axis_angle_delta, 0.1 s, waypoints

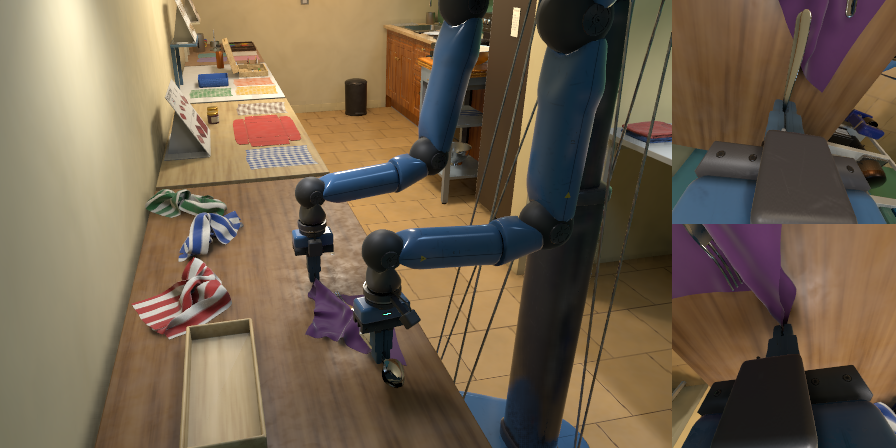R 462 -142 831, 0 0 -100, 100 0 0, 2. L 396 230 860, 0 0 -100, -99 -12 0, 6. Base. Camera 647 1065 1540, -18 -89 -42, -98 21 -2

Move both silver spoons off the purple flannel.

right position: 0.0 0.0 0.0; rotation: -0.58 0.81 0.13 0.1; gripper: 0.3
left position: 1.1 7.6 -0.3; rotation: 0.07 -0.01 -1.00 6.3; gripper: 0.5
base: 0.1 0.0 0.0
